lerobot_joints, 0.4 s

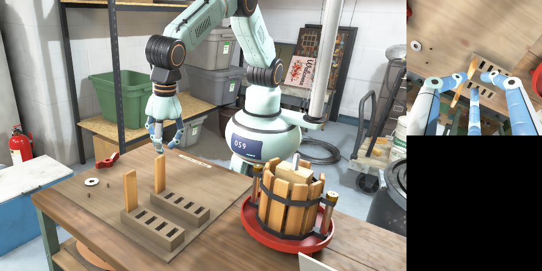R joints -2 37 77 -5 63 -85, 587 0 197, -1 -7 -100, 1 100 -7, 29, tips 0 -23 146, 19 11 146, -19 12 146. Torso joints 320. Base. Camera 1121 528 549, -74 -54 -39, -60 80 4
{"j1.pos": -1.8, "j2.pos": 36.8, "j3.pos": 77.1, "j4.pos": -4.9, "j5.pos": 63.0, "j6.pos": -85.1, "grip.pos": 20, "thumb_x.pos": 0.0, "thumb_y.pos": -22.9, "thumb_z.pos": 146.4, "index_x.pos": 19.3, "index_y.pos": 10.9, "index_z.pos": 146.2, "middle_x.pos": -18.8, "middle_y.pos": 11.6, "middle_z.pos": 146.1, "t1.pos": 320.2, "forward.pos": 0.0, "left.pos": 0.0, "turn_left.pos": 0.0}

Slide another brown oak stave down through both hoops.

{"j1.pos": -1.6, "j2.pos": 37.3, "j3.pos": 77.0, "j4.pos": -5.5, "j5.pos": 62.2, "j6.pos": -87.3, "grip.pos": 20, "thumb_x.pos": 0.0, "thumb_y.pos": -22.8, "thumb_z.pos": 146.3, "index_x.pos": 19.5, "index_y.pos": 11.0, "index_z.pos": 146.3, "middle_x.pos": -18.9, "middle_y.pos": 11.6, "middle_z.pos": 146.1, "t1.pos": 320.2, "forward.pos": 0.0, "left.pos": 0.0, "turn_left.pos": 0.0}
